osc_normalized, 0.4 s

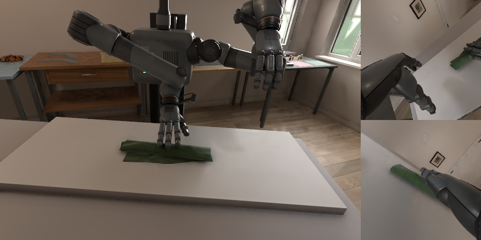R 501 119 19, 36 11 -92, 93 3 37, 28, tips 58 103 74, 33 143 96, 6 153 101, -22 142 100. L 457 353 254, 0 0 -100, -100 0 0, 96, tips 17 13 122, 29 -106 123, 6 -107 125, -18 -107 121. Camera 1077 179 434, -87 -7 -48, -10 99 4

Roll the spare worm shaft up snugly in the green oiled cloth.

[-0.074, -0.013, 0.007, 0.000, 0.000, -0.001, 0.42, -0.006, 0.007, 0.000, 0.000, 0.000, 0.000, 0.000, 0.000, 0.000, 0.000, 0.000, 0.000, 0.000, 0.001, 0.000, 0.000, 0.000, -0.001, -1.00, 0.000, 0.000, 0.000, 0.000, 0.000, 0.000, 0.000, 0.000, 0.000, 0.000, 0.000, 0.000]
